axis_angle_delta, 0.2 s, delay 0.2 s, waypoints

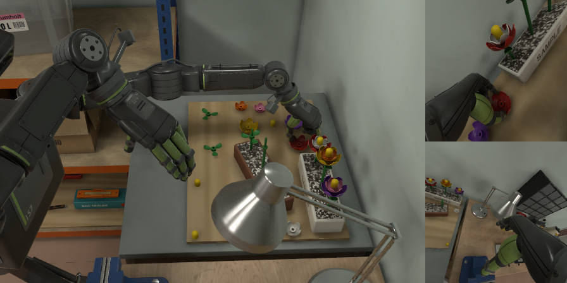R 401 -50 396, 0 0 -100, 97 -25 0, 96, tips 15 -12 123, 21 106 124, 4 106 125, -13 107 122, -28 104 102. L 701 396 34, -1 0 -100, -97 23 1, 27, tips 15 -16 124, 15 -73 125, 7 -44 68, -10 -41 61, -21 -40 55. Base. Camera 567 -610 998, -9 71 -70, 99 13 0

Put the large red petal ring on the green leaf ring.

right position: 0.0 0.0 -0.1; rotation: 0.03 0.37 0.93 0.3
left position: 0.0 0.0 1.2; gripper: 1.2; thumb: 0.0 -0.6 -0.1; index: 0.1 0.5 0.0; middle: 0.0 0.0 -0.1; ring: 0.0 -0.1 -0.2; little: 0.0 0.0 0.0
base: 0.0 0.0 0.0
